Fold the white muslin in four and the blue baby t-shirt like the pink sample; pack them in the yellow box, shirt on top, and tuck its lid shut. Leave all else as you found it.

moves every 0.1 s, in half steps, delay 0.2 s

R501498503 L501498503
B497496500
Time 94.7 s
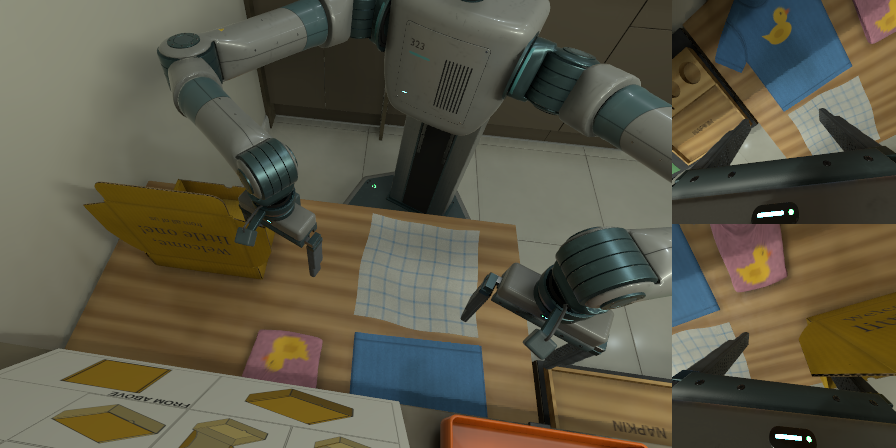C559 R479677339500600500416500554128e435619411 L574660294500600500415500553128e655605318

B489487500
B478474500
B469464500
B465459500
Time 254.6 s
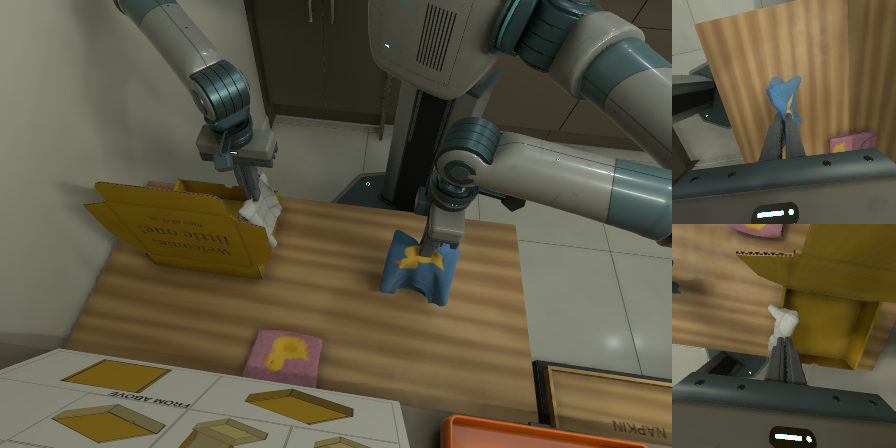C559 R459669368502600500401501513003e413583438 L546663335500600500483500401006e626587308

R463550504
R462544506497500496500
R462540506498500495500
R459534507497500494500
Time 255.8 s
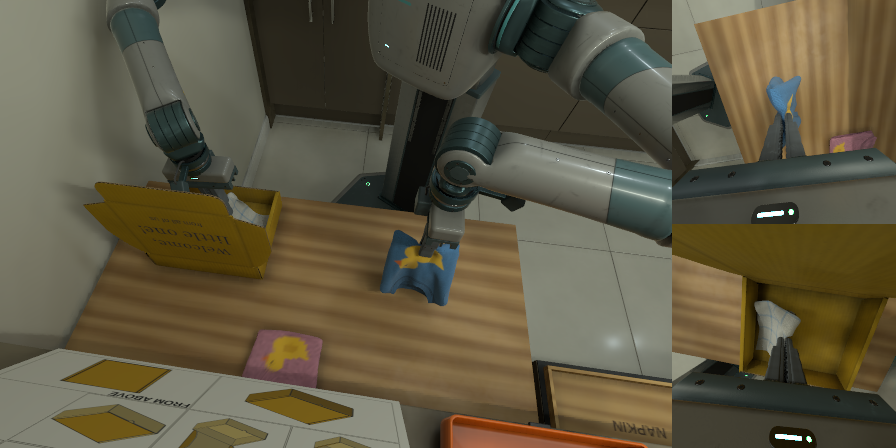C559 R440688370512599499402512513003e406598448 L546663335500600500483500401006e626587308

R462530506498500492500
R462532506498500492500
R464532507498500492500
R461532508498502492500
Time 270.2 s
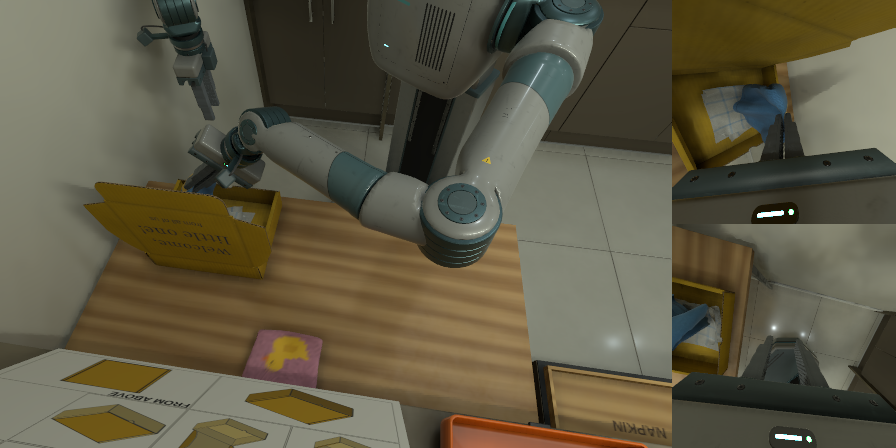C559 R425672437500600500504500600041e405610519 L426665373430571509430430510004e544611320

L459500504
L463500504
L472500505
L480502503
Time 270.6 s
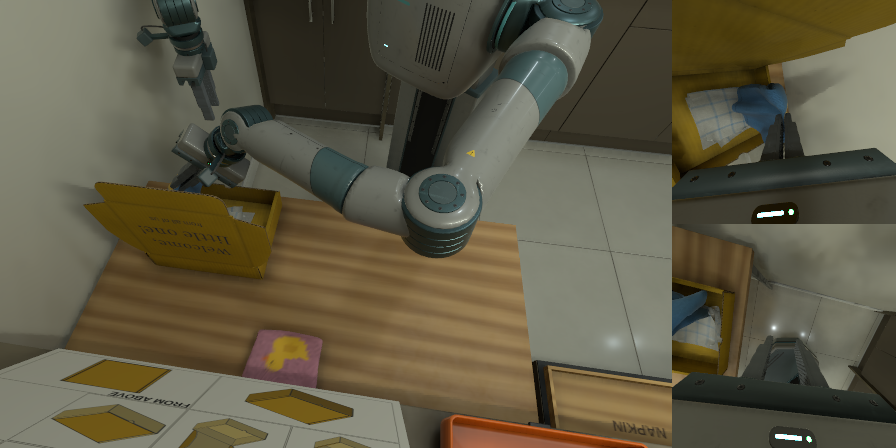C559 R425672437500600500504500600041e405610519 L418665374430571509430430510004e538611324

L490506501
L498514499
L505522498
L508528498
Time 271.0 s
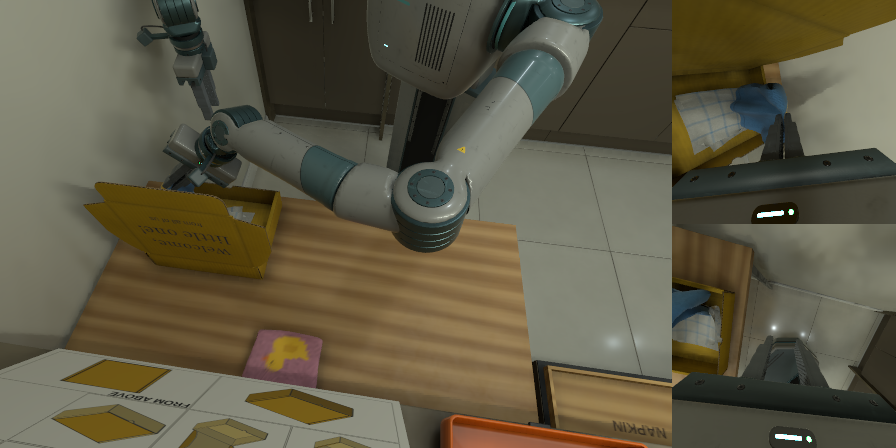C559 R425672437500600500504500600041e405610519 L415666374430571509430430510004e536611325

L514530496
L518530496499500497500
L525530496
L532528495498500495500
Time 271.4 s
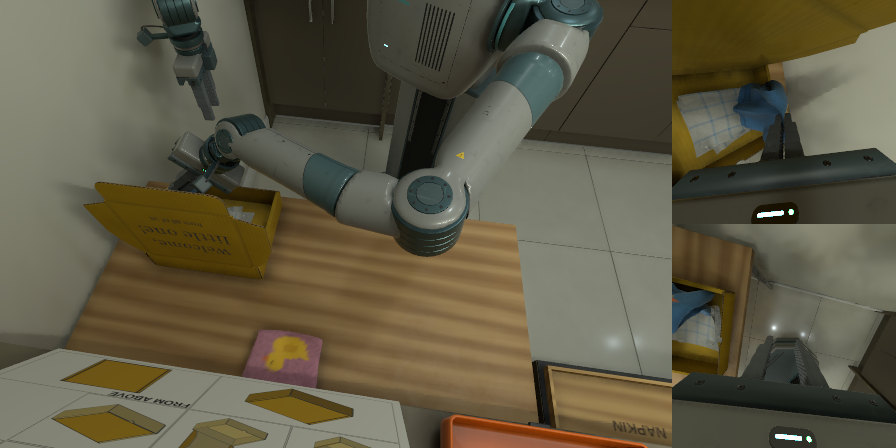C559 R425672437500600500504500600041e405610519 L417672373430571509430430510004e538615325

L541530496498500495500e518508489
L547530494499500493500e521506487
L550532493499500493500e521506487
L551532492499500493500
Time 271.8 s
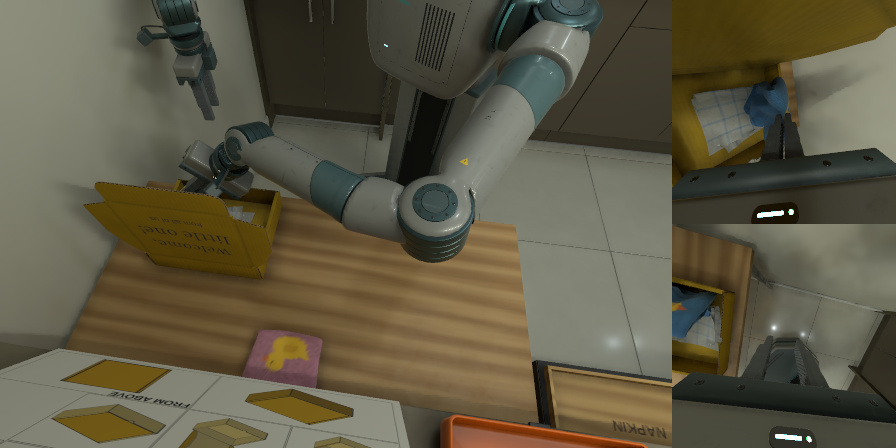C559 R425672437500600500504500600041e405610519 L422677372433573508427432510004e540617323

L550532493
L547530494499500493500
L544532495499500493500
L541532496499500490500
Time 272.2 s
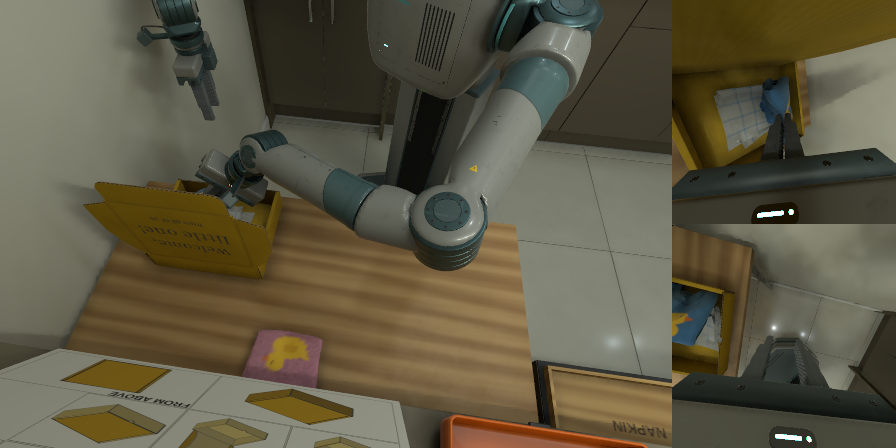C559 R425672437500600500504500600041e405610519 L430682371435576508425435510004e545618321

L540534495499500490500
L540534495500500488500
L540534495500500488500
L540534495498500487500
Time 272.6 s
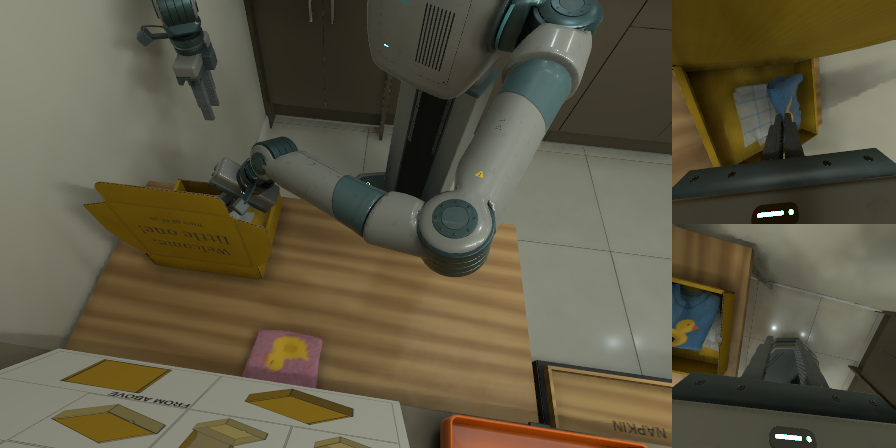C559 R425672437500600500504500600041e405610519 L436688370440579508421439511004e547620320

L539534497497500489500
L537532496497500489500
L535530495499500490500
L532528495500500488500
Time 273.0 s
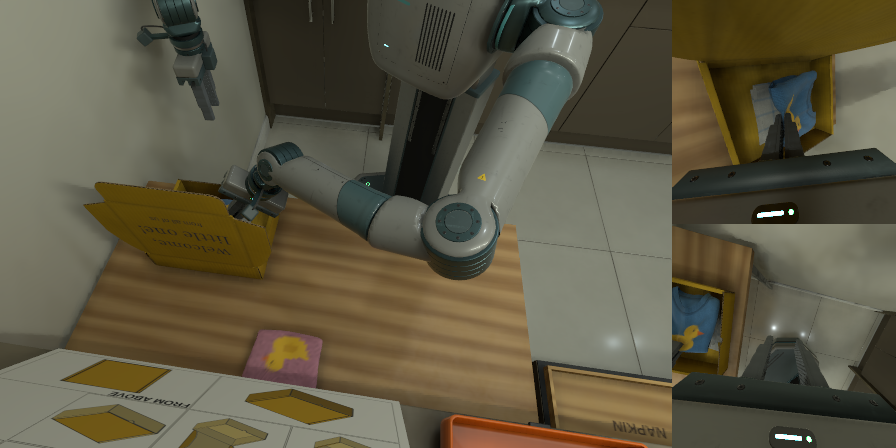C559 R425672437500600500504500600041e405610519 L442694369445583507418444511004e549621319

L529524498500500488500
L523520499500500488500
L516512500
hold
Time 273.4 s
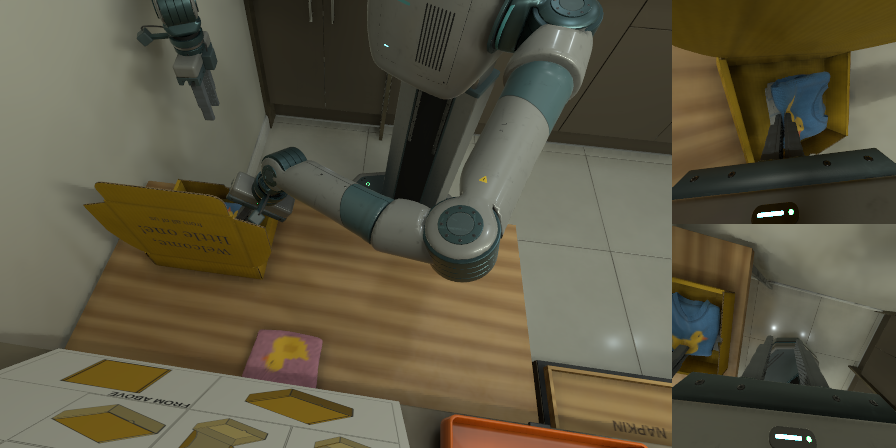C559 R425672437500600500504500600041e405610519 L447699369450586506414450511004e549621319

hold
L503498499498500499500
hold
hold
hold
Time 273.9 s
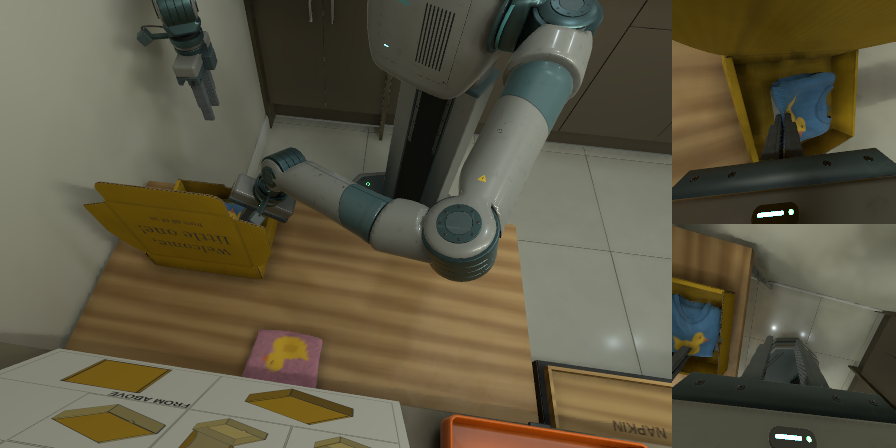C559 R425672437500600500504500600041e405610519 L447699369452587506413451511004e549621319

L507502499501500498500
L510506499502500497510
L512508500500500496506
L509506500498500495500
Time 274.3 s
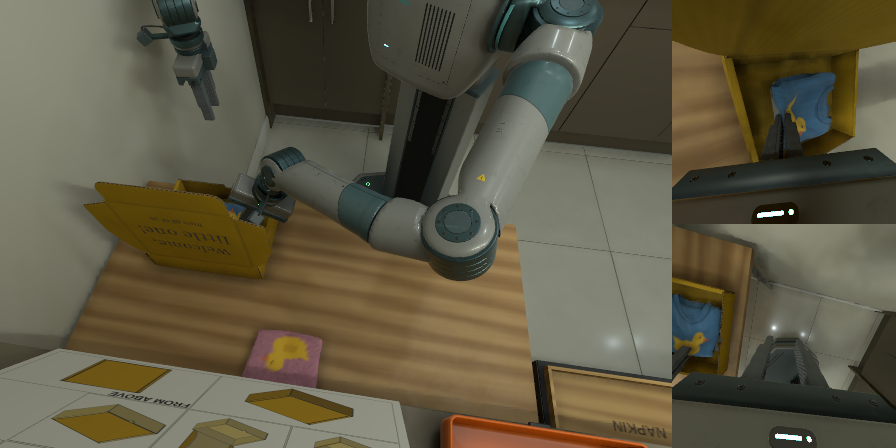C559 R425672437500600500504500600041e405610519 L448700369453588506413452511014e549621319

L506500501499500497505
L506496501499500497500
L507494499
L507490499
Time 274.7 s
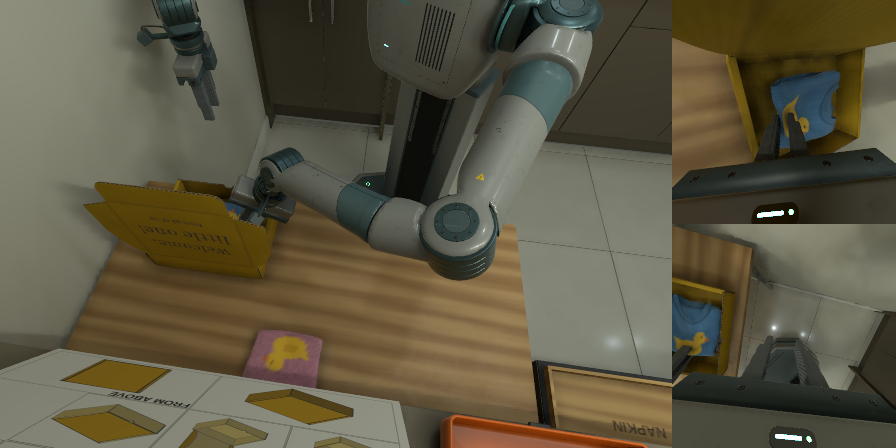C559 R425672437500600500504500600041e405610519 L449701369455589506412454512015e549621319

L510484499e503484495
L513476498500500500503
L517470498
L519464499
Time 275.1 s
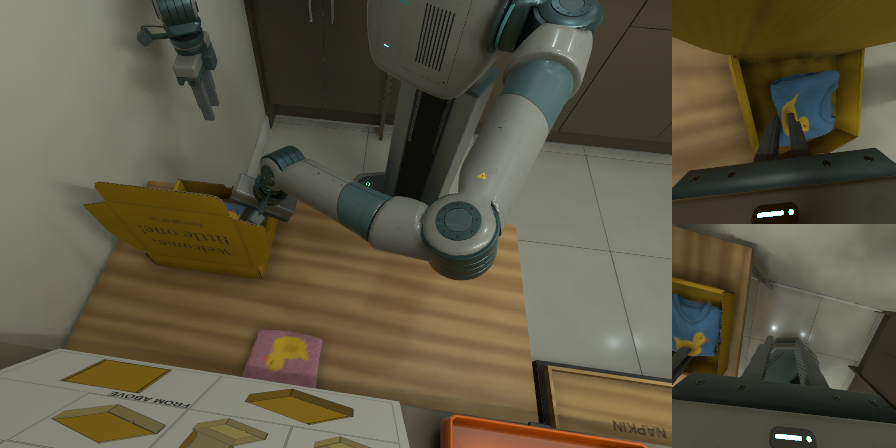C559 R425672437500600500504500600041e405610519 L450699368455589506412455512018e549618318

L522460498
L524456498500500500504
L529452498504492497500
L531448497507484492500
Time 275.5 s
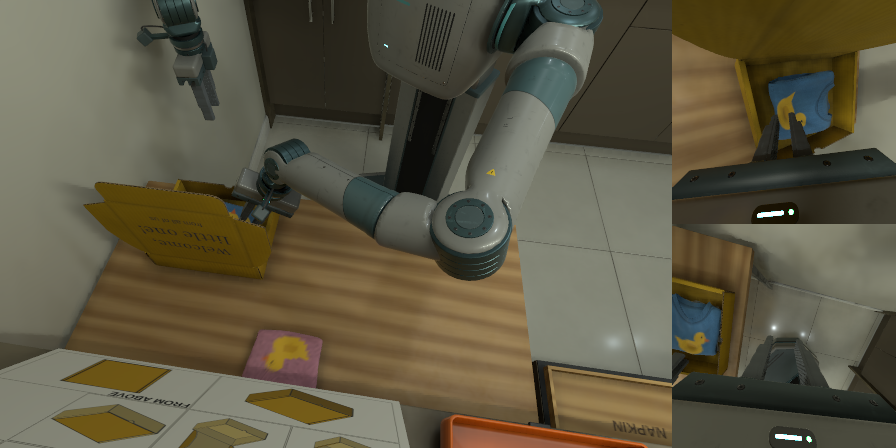C559 R425672437500600500504500600041e405610519 L453693368455589506412455512022e551614316

L534442496510476490500
L539438497511472488505
L541436496511472488500
L542436494511472488500
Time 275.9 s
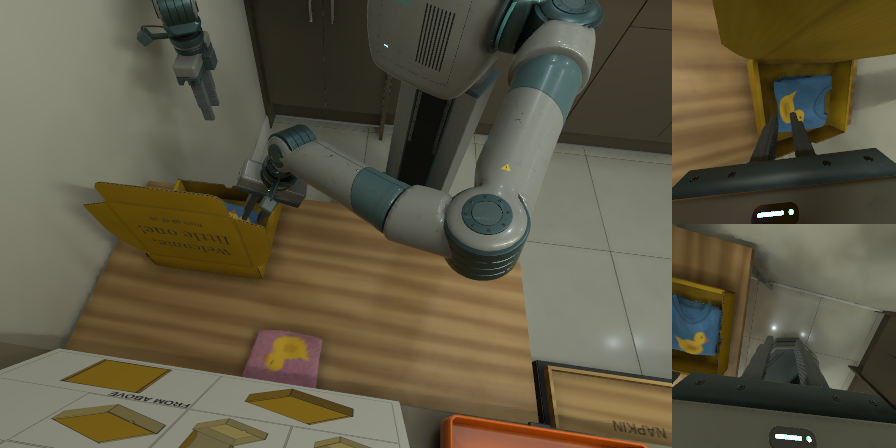C559 R425672437500600500504500600041e405610519 L458684367458591505409458500027e554609315

L539440497510472487500
L534448496510474487500e505458496
L523464499508482491500
L514480499505490496503
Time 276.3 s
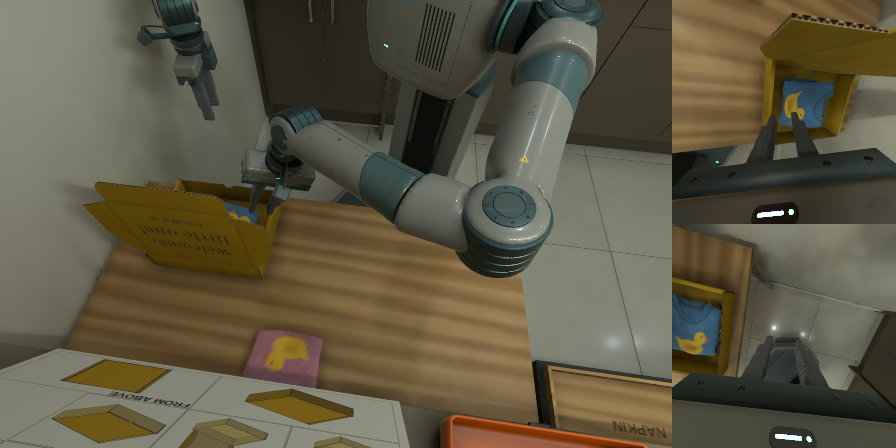C559 R425672437500600500504500600041e405610519 L464674367464593504408465483027e556602313

hold
hold
hold
hold
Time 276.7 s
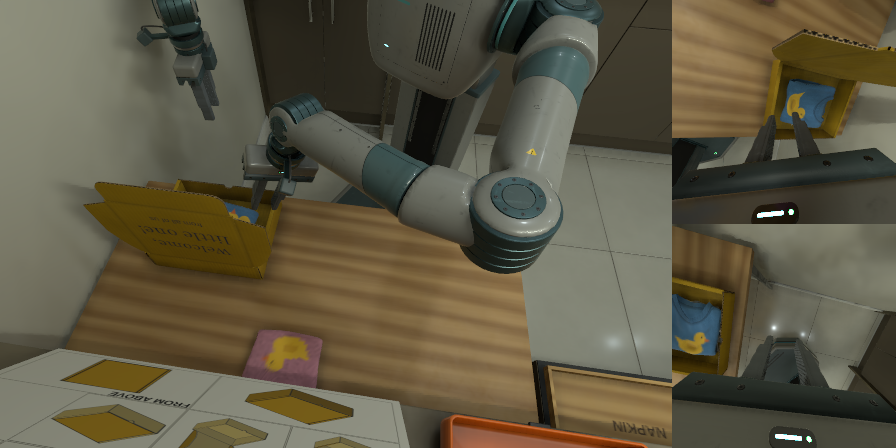C559 R425672437500600500504500600041e405610519 L465672366466594505408467478030e557600313

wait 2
R496490486 L504490497502488497500
R491484472500502500497 L506482497504478493500
R483474453 L509474496506470490500
R477470443500504500500 L512470495509466489503
R473464434 L513464493509466489500
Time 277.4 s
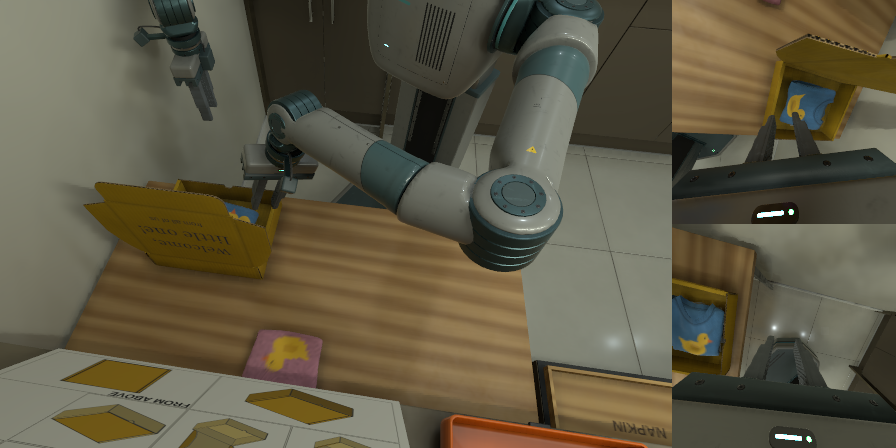C559 R424671434500600500505500600038e404610516 L466670366468595503410471469030e556599313

R471460426e483496424 L513460493509466489500
R467456420499502502500e483488419 L514458492509466489500
R463454415499504502500e486486412 L514458492507464488500
R462454412 L515458490507464488500
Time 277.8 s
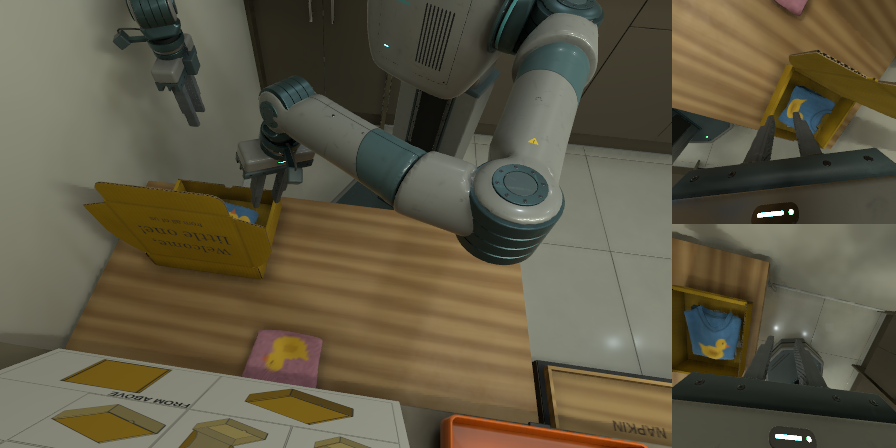C559 R419665422501600500506500600038e402609504 L468664365474597502416479450033e554594314

R462452408 L512458491506466490503
R463454406499502502500 L510460490508466491500
R465456407499502502500 L509462489508466491500
R467458408499504502500e501468409 L508462486506466490500e496488503
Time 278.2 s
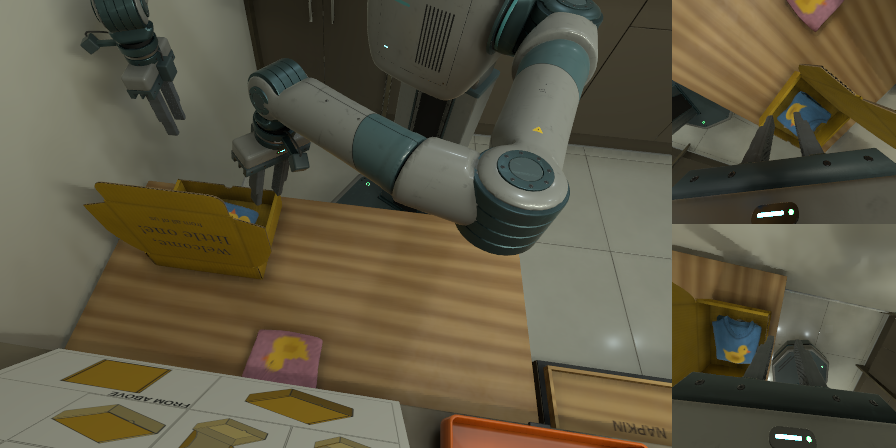C559 R412658407501600500508500600038e400607490 L469658363480598502426486434036e554590315

R468460411e504460411 L505462482504468489500e491470508
R469462409e507462410 L503462479501470489500
R470464407499502502500e511472407 L502462476501470489500
R469466404e517472401 L501462470501470489500e491478508
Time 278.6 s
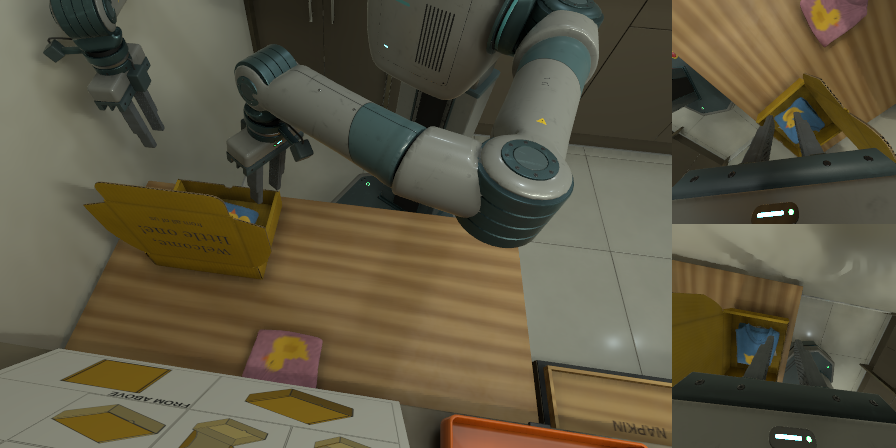C559 R406651392501600500510500600038e400602475 L470652360486599501439492421036e553585316

R469466400499504502500e522456400 L501462466501470489500e493478508
R470466398e527454396 L500466463501470489500
R470464398 L499466461500470491500
R472468404498502503500 L501470462500470491500
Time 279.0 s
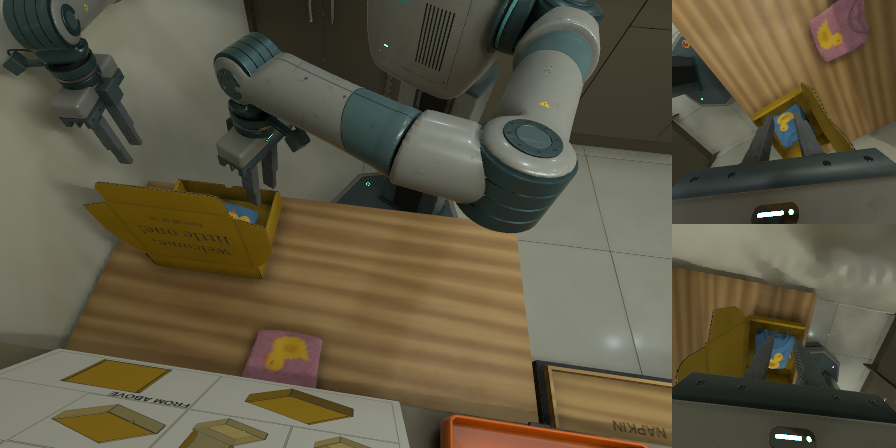C559 R400646376501600501511499599038e403596459 L469646355492600501453497412036e552581317

R474474412 L500474463500468491500
R477480423499502502500 L499478465501468489500
R483486433499502502500 L498484467500470491500
R488492447 L497492469499476493500
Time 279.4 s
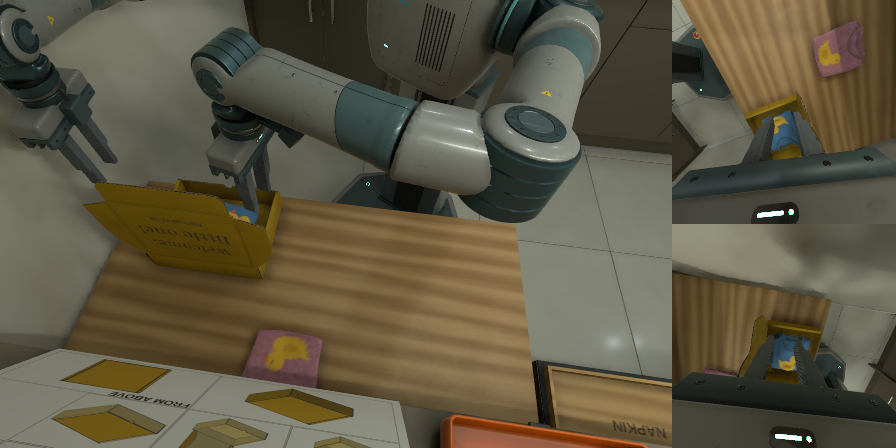C559 R396642363501600500512499599038e407592447 L469642349496600500467499405036e551578318

R492500457 L497500469499482497500
R495506465 L499506469498488499500
R496512470 L499512469500490500500
R499516477 L499516474500490500500
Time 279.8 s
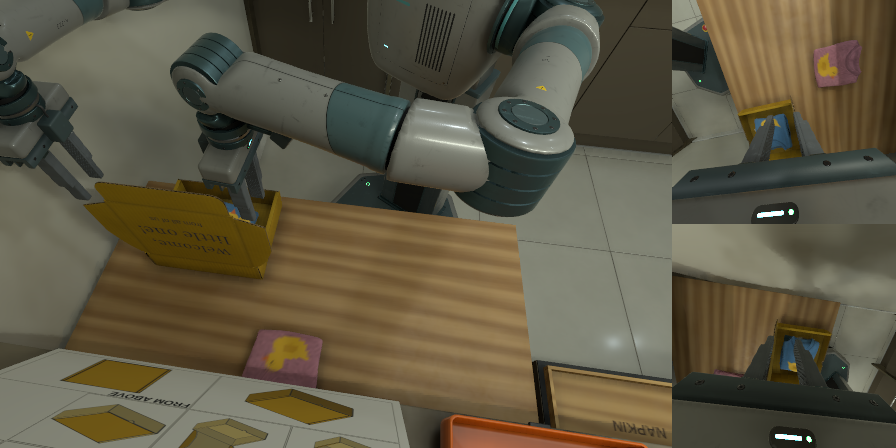C559 R393641354501600500513500599038e413590436 L468641344500600500480500402036e549577319

R500520484 L500520479500490500500
R500528491 L500526488
R502536497 L500534496
R503546499 L501546498
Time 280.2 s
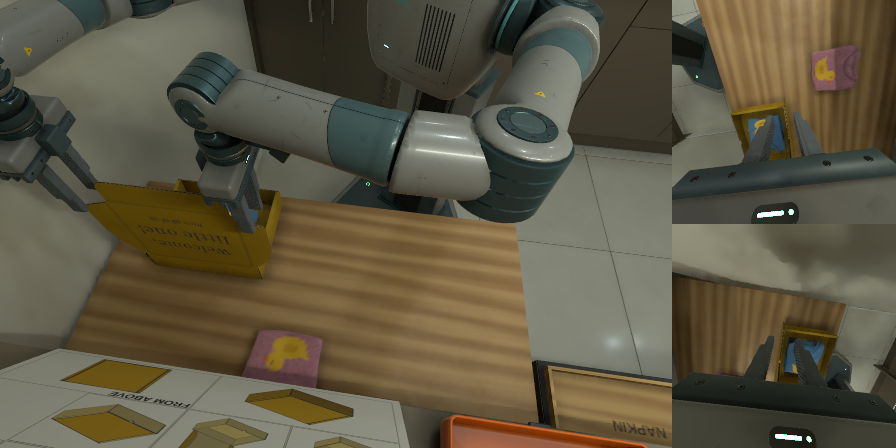C559 R393645349500600500513500599038e415591431 L467645339501600500486500401036e550579319

R502554501 L502554501
R502554501 L503554499
R502546501 L502546501
R504528500 L503530502
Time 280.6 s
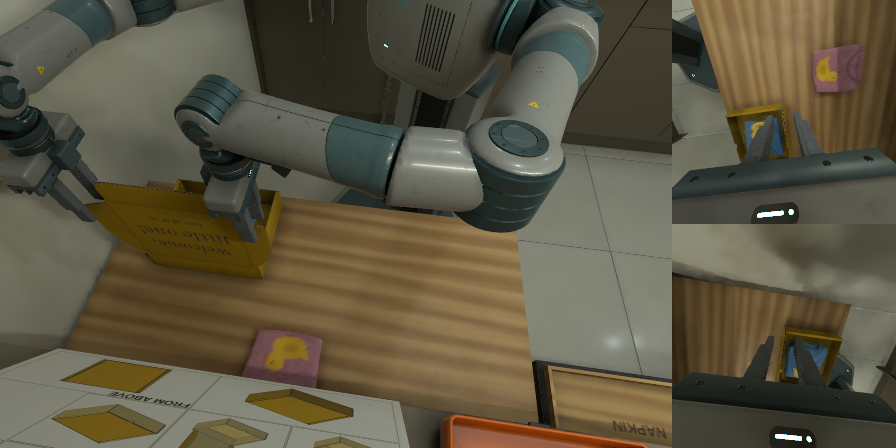C559 R392653349500600500513500599038e415596431 L467653339501600500487500401036e550584318

L503514502
R503502502
hold
hold
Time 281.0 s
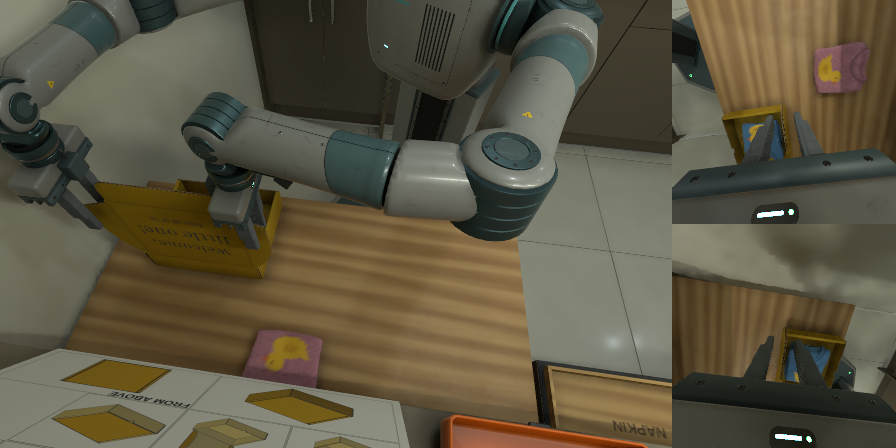C559 R393657349500600500513500599038e414598431 L467657339500600500487500401036e550586317

hold
R503496502500502500496 L503498499500500500496
R503496502 L503498499
R503496502500500500496 L503498499499500502496
hold
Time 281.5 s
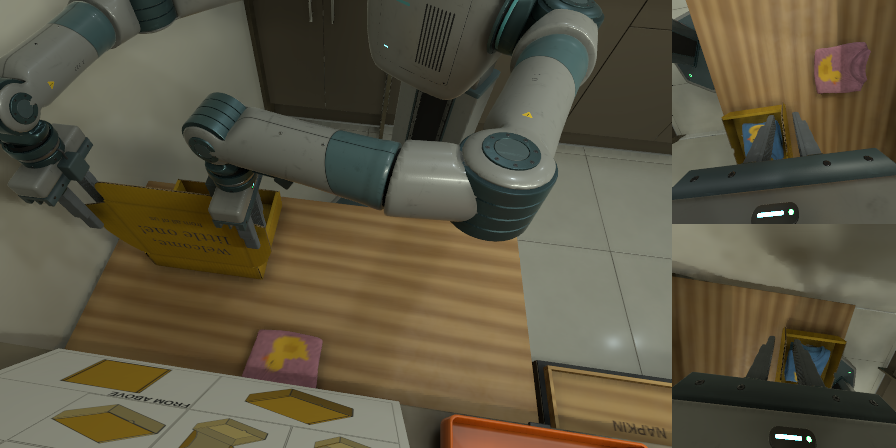C559 R392657349500600500514500599034e414598432 L467657339501600500487500401032e550586317

R503498502500500500496 L502498501499500502496
hold
R503498502499500502496 L502498501500498500496
hold
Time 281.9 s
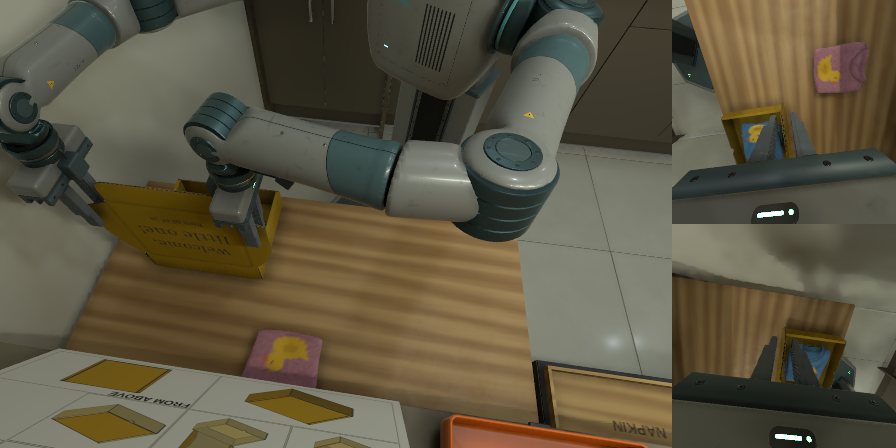C559 R392657349500600500514500599026e414598432 L467657339500600500487500401024e550586317

R502496501500500500496 L503498502500500500496
hold
R504496500500500500496 L503498502500500500496
R504498500
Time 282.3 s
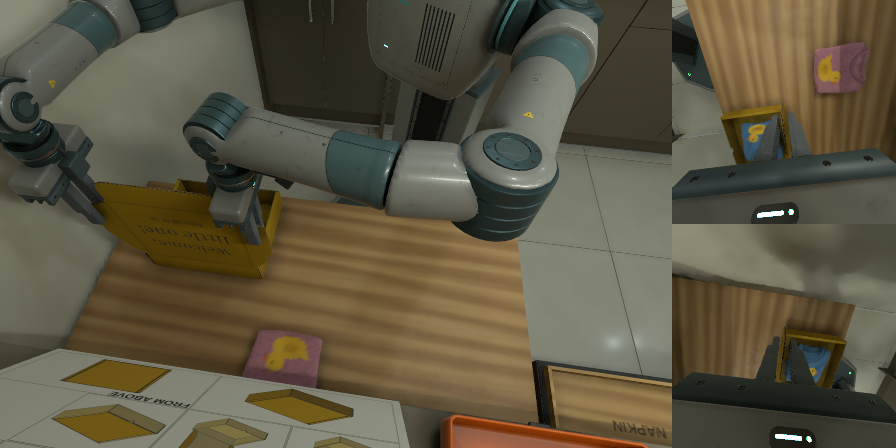C559 R392657349500600500513500599018e414598432 L467657339500600500487500401016e550586317

R503498502500500500496 L502498501500500500496
hold
R503498502500500500500
hold
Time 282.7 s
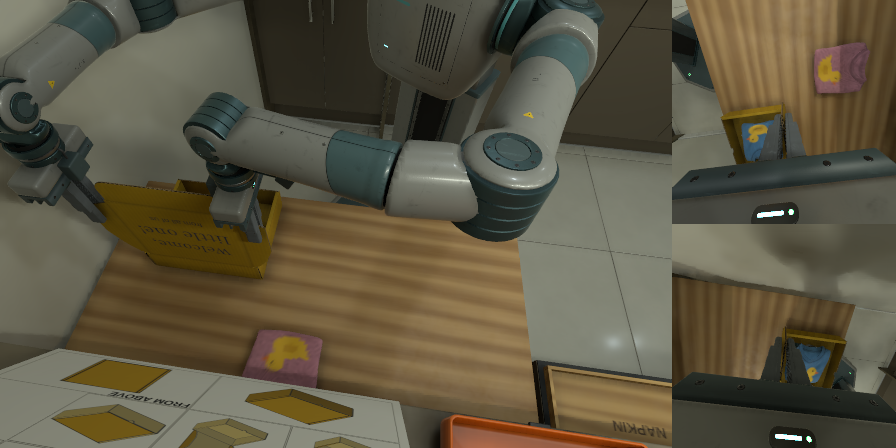C559 R392657349500600500514500599009e414598432 L467657339500600500487500401007e550586317

R503498502499500502497 L504498500500500500497
hold
R502498501500500500497
hold
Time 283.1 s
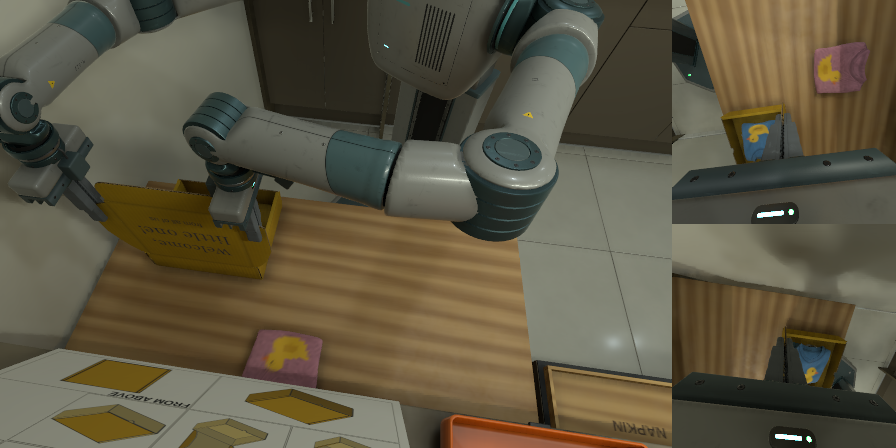C559 R393657349500600500513500599003e414598432 L467657339500600500487500401002e550586317

hold
R502498501500500500506
hold
hold
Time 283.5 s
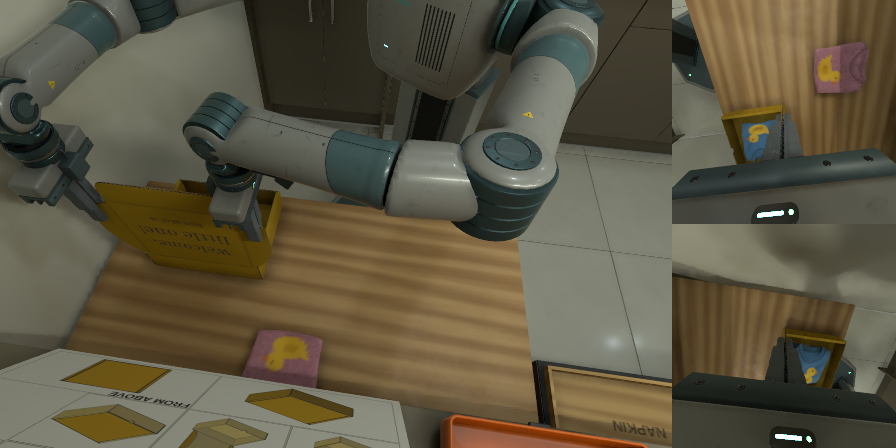C559 R393657349500600500513500599002e415598431 L467657339500600500487500401002e550586317

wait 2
R502498505500506500500 L503498502500494500500
R502496508500512500500 L504498505500488500500
R503496511500522500500 L502498508500478500500
R502498513500530500500 L503498511500470500500
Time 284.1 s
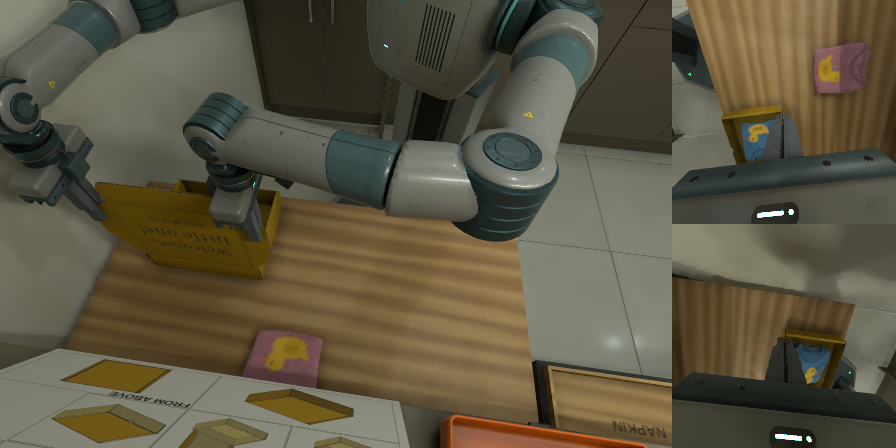C559 R393657349500600500515500599002e414598431 L467657339500600500488500401002e550586317

R504498514500538500500 L504498514500462500500
R506496515500544500500 L504498514500456500500
R507496516500548500500 L501498514500452500500
R507498516500550500500 L501498514500450500500
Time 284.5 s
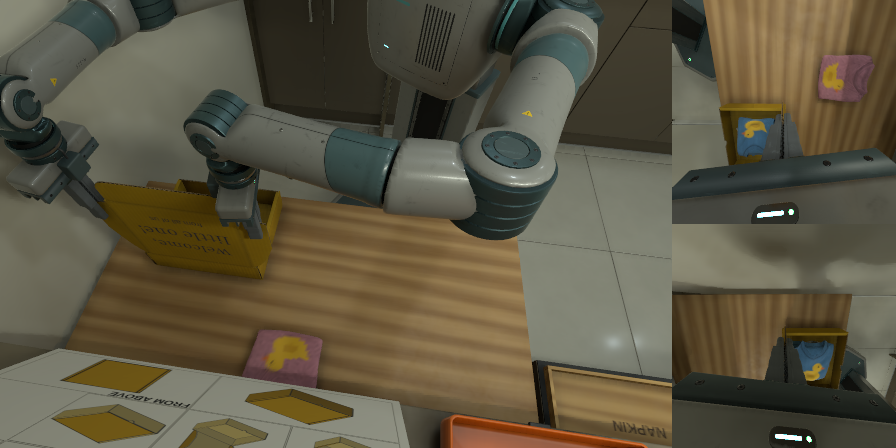C559 R393657351500600500534500594002e413598434 L467657341500600500508500400002e549586318

R510498515500552500500 L500498516500450500500
R511498513500552500500 L498498515500450500500
R511496513500552500500 L497498514500450500500e492494507
R511496513500550500500 L498498512500450500500e489494508
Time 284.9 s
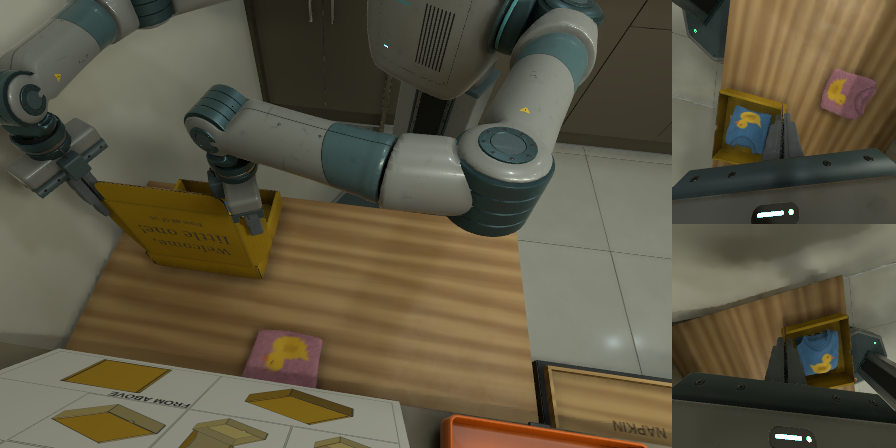C559 R394657353500600500559500581003e412599436 L467657343500600500535500406002e548585318

R514496512500550500500 L496498511500450500500e489494508
R515498511500550500500 L495498513500450500500e489496508
R515498511500550500500 L493498512500450500500
R516498509500550500500 L493498512500450500500
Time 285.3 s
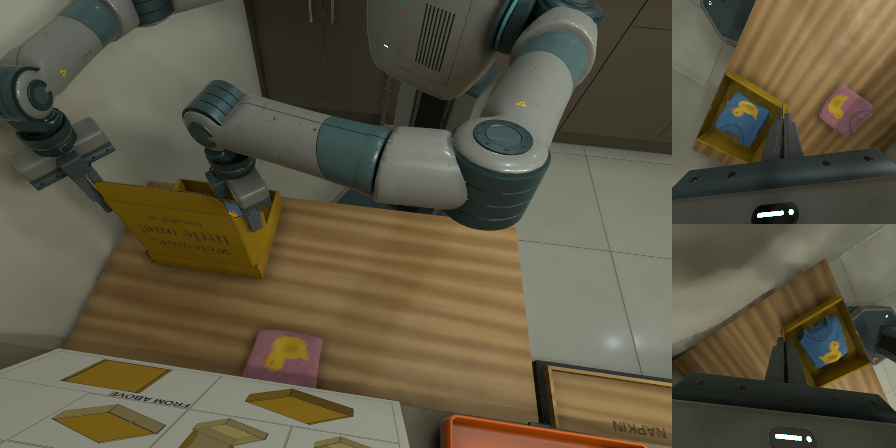C559 R396657355500600500579500562003e411599439 L466657345500600500560500420002e547583319

R516498509500550500500 L491498511500450500500
R517496507500550500500 L492498509500450500500
R518496505500550500500 L491498508500450500500
R518496505500550500500 L491498508500450500500
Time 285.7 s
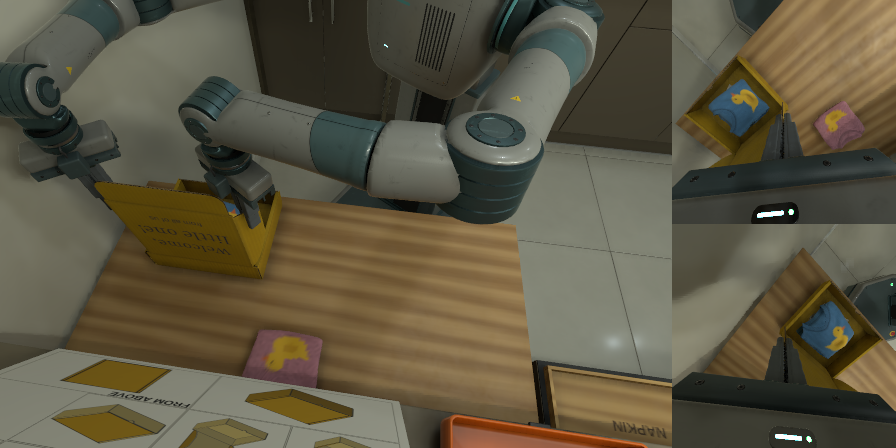C559 R398657356500600500593500537003e410600440 L464657347500600500580500439002e545583321

R517498503500550500500 L490498506500450500500
R517496503500548500500 L490498506499450502500
R518496501500548500500 L490498506499450502500
R518496501500548500500 L488498505500452500500
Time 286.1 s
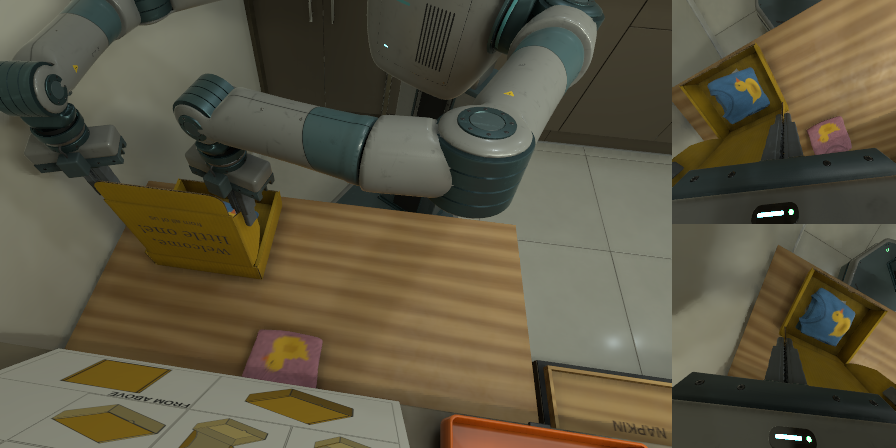C559 R400657357500600500599500510003e409600441 L462657348500600500593500464002e543582322

R518498501500548500500 L489498503500452500500
R516498500500546500500 L489498503500456500500
R514498499500538500500 L492498502499462502500
R513496498500530500500 L495498502499470502500
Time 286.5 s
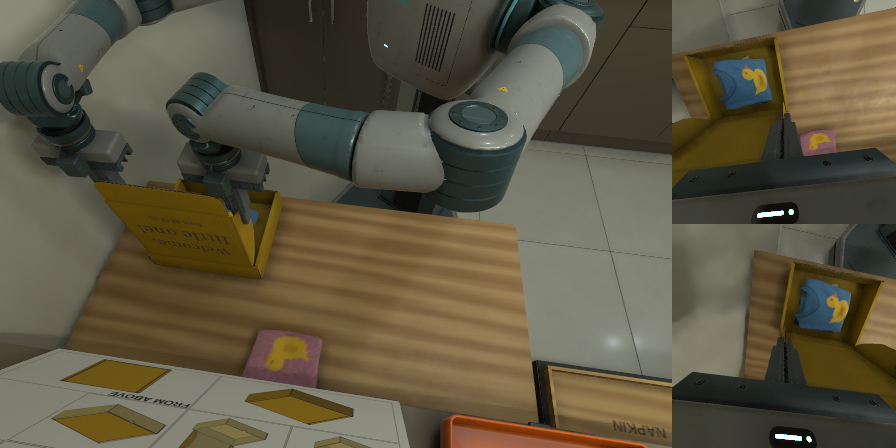C559 R402657357500600500599500483003e409600441 L460657348500600500600500490002e541581324

R510496499502520501500 L497498501500480500500
hold
hold
hold
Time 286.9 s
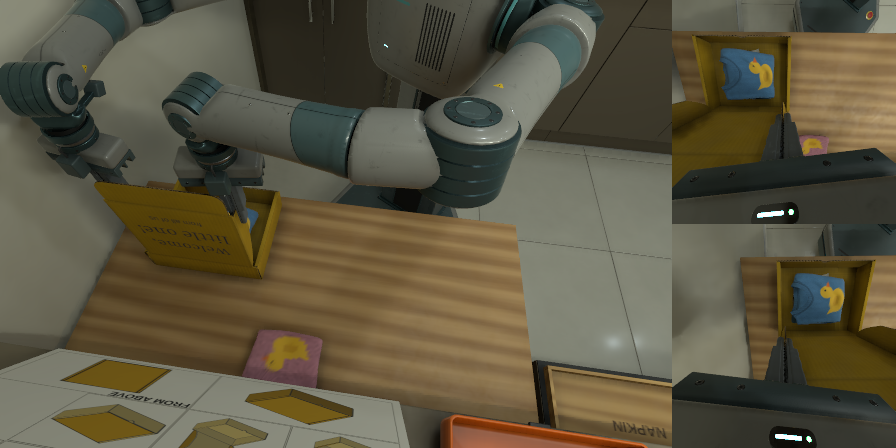C559 R403657356500600500595500470003e409601441 L458657349500600500600500504002e540581324

hold
R503498502500500500500
hold
R504498500500502500500 L503498499499498502500
R507498499500510500500 L500498500499490502500
R511498497500520500500 L498498499499480502500
R514498496500528500500 L494498499499470502500
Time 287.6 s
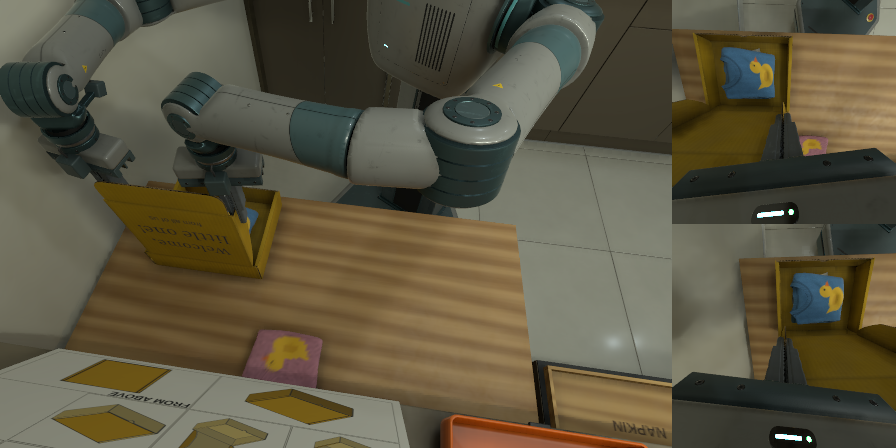C559 R403657356500600500595500469002e409601441 L458657349500600500600500505002e540581324

R514498496500532500500 L494498499499466502500
R514498496500532500500 L494498499499468502500
R511498497500528500500 L494498499500472500500
R510498499 L497498498500482500500
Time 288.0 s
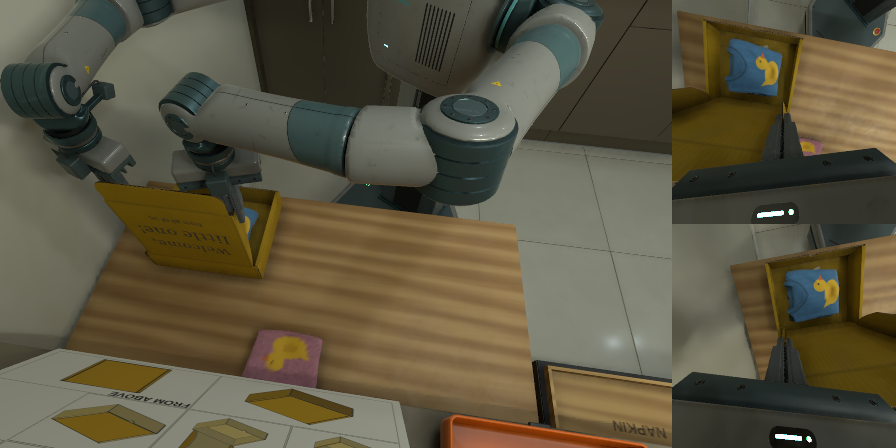C559 R405657356500600500589500453002e410601440 L457657348500600500598500522002e539581325

R507498499500508500510 L500498500500490500510
R503498502500496500500 L503498502499504502500
R501498503500486500513 L508498502499516502513
R495498504500472500500 L510498503499530502500
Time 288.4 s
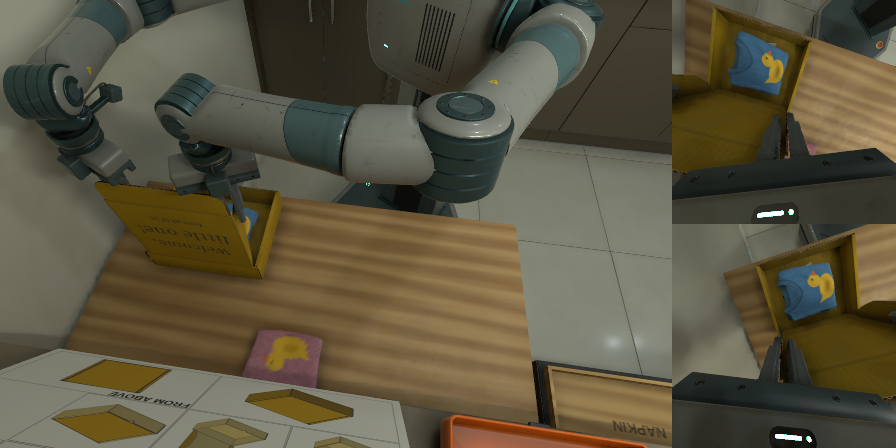C559 R405657355500600500585500447013e410601440 L457657348500600500596500529013e538580326

R493496505500462500514 L514498503500538500514
R490496506500454500500 L515498502500546500500
R490496506500452500504 L517498503500546500504
R491496504499456502500 L515498502500544500500
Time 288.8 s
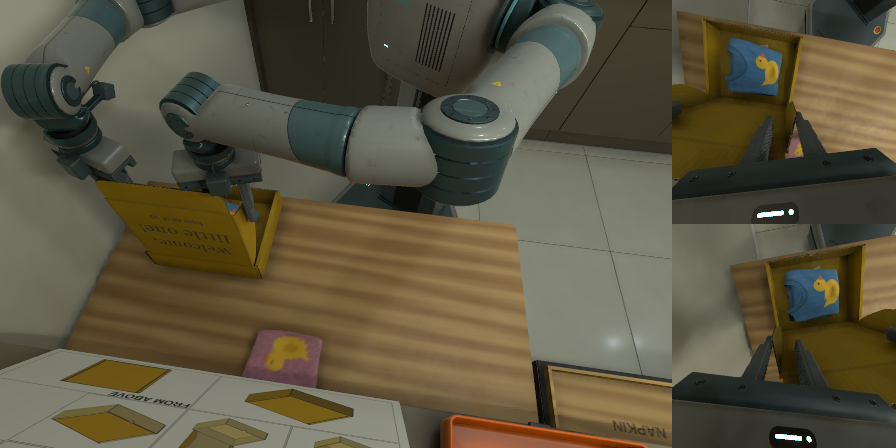C559 R404657356500600500593500464040e410601441 L458657348500600500599500511040e540581325

R494496503499464502500 L513498501500536500500
R496498503500478500500 L511498501500524500500
R499498502500488500500
L504498500
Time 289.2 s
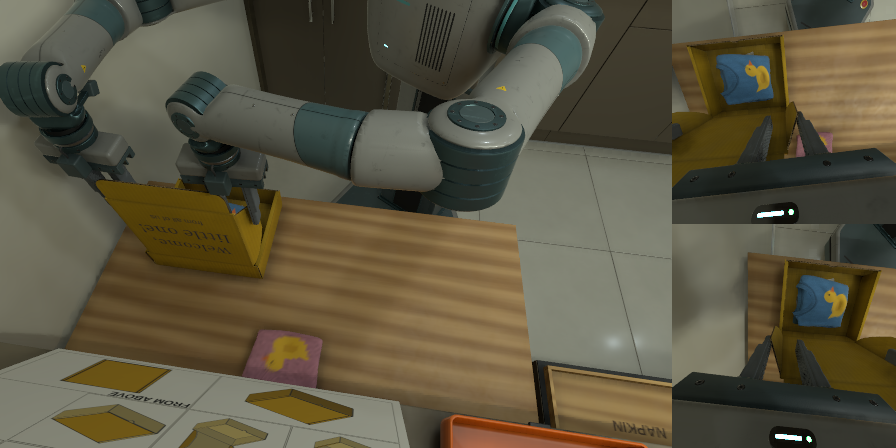C559 R402657356500600500599500485044e409601441 L460657348500600499599500489044e541581323

hold
hold
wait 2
R503496502500502500497 L502498501502500501497
hold
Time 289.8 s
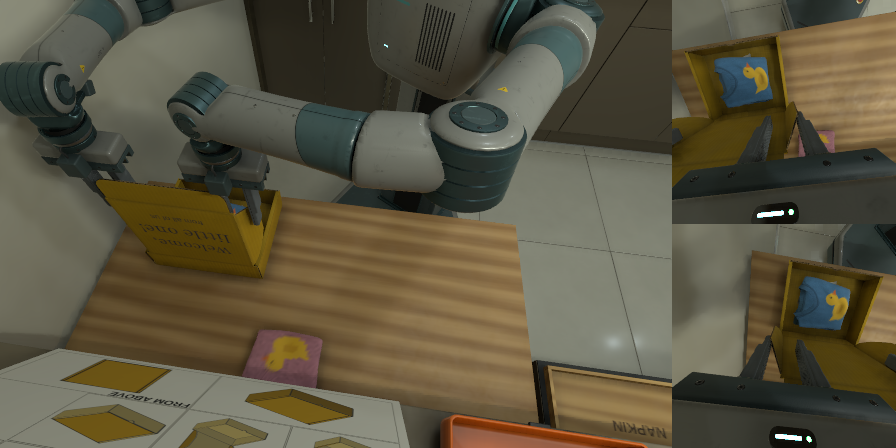C559 R402657357500600500599500487044e409601441 L460657348500600500599500487044e541582323

R504496500502502501497 L502498501502498501497
R504496500502504501500 L502498501500496500500
R507498499500508500497 L501498503500492500497
R507498499500510500500 L501498503500490500500
